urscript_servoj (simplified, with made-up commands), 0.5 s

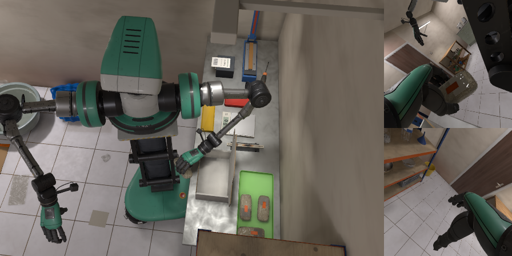R joints -14 107 12 120 79 -50 43, 453 -334 365, 0 0 -100, 100 0 0, 96, tips 15 -12 123, 21 106 124, 4 106 125, -13 107 122, -28 104 102. L joints -41 84 -36 127 40 26 -29, 157 150 104, 37 -39 -84, -25 83 -49, 50, tips 15 -8 125, 21 -73 125, 4 -72 126, -12 -72 121, -28 -69 109. Torso joints 455. Base. Camera 805 138 1687, -48 5 -87, 10 99 0
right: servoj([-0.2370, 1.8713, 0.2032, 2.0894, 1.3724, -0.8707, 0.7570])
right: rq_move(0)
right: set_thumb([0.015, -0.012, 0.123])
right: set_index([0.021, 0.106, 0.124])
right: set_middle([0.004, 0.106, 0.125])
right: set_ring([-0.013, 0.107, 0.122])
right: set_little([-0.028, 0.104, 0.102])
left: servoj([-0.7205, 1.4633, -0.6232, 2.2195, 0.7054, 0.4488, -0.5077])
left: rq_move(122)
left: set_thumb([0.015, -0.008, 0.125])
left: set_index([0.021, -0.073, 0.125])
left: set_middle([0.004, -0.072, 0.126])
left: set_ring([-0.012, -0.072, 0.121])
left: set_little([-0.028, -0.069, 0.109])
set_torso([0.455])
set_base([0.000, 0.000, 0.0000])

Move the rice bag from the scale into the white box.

right: servoj([-0.2286, 1.8665, 0.1979, 2.0925, 1.3700, -0.8746, 0.7559])
left: servoj([-0.9740, 0.9531, -0.0061, 2.3311, 1.0752, -0.1624, -0.8727])
left: rq_move(162)
left: set_thumb([0.015, -0.023, 0.124])
left: set_index([0.020, -0.065, 0.124])
left: set_middle([0.004, -0.068, 0.124])
left: set_ring([-0.012, -0.071, 0.121])
set_base([0.000, 0.000, -0.0002])
